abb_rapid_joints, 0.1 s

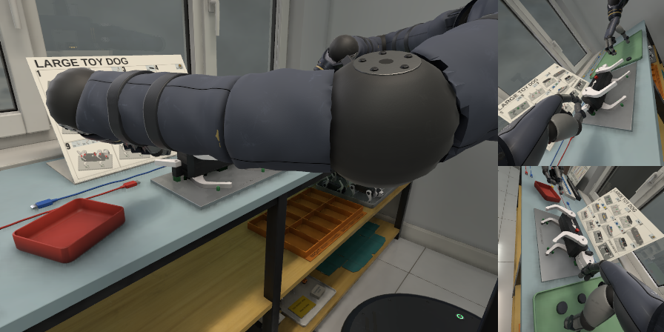R joints 71 61 -81 134 48 -69 57, 446 -168 816, 0 0 -100, 94 35 0, 77, tips 15 0 125, 23 90 126, 6 93 126, -10 40 66, -21 39 59. L joints 67 42 -65 57 128 -67 -77, 644 219 817, 9 -36 -93, -23 90 -37, 0, tips 33 -78 94, 29 -110 121, 6 -40 64, -10 -38 59, -22 -37 55. Torso joints 563. Base. Camera 337 670 1024, 27 -89 -37, -96 -29 2
T_ROB_R: MoveAbsJ [71.2,61.5,-80.7,134.0,48.0,-68.8,56.9], vmax, fine, tool0;
T_ROB_R: g_MoveTo 76.5;
T_ROB_R: Set_thumb [15.5,0.3,124.7];
T_ROB_R: Set_index [23.4,90.2,125.7];
T_ROB_R: Set_middle [6.0,93.4,125.5];
T_ROB_R: Set_ring [-9.7,40.2,65.8];
T_ROB_R: Set_little [-21.0,39.2,59.3];
T_ROB_L: MoveAbsJ [67.4,42.1,-65.0,57.5,127.7,-67.2,-76.8], vmax, fine, tool0;
T_ROB_L: g_MoveTo 0.0;
T_ROB_L: Set_thumb [32.6,-78.3,94.0];
T_ROB_L: Set_index [28.6,-109.7,121.3];
T_ROB_L: Set_middle [5.7,-40.0,64.0];
T_ROB_L: Set_ring [-10.0,-37.9,58.7];
T_ROB_L: Set_little [-22.0,-37.3,54.6];
Set_torso [563.0];
Set_base [0.0,0.0,0.0];

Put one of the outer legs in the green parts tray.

T_ROB_R: MoveAbsJ [75.5,54.3,-78.6,128.6,53.5,-72.0,54.4], vmax, fine, tool0;
T_ROB_R: g_MoveTo 58.5;
T_ROB_R: Set_thumb [15.4,10.8,124.7];
T_ROB_R: Set_index [23.4,83.7,125.6];
T_ROB_R: Set_middle [6.0,84.7,125.6];
T_ROB_R: Set_ring [-9.8,39.9,65.0];
T_ROB_R: Set_little [-21.6,39.2,59.4];
T_ROB_L: MoveAbsJ [67.4,42.1,-65.0,57.3,127.7,-67.2,-76.8], vmax, fine, tool0;
T_ROB_L: Set_thumb [33.1,-78.5,94.6];
T_ROB_L: Set_index [28.6,-109.7,121.2];
T_ROB_L: Set_middle [5.7,-40.1,63.9];
T_ROB_L: Set_ring [-10.0,-37.9,58.6];
T_ROB_L: Set_little [-21.6,-37.9,54.8];
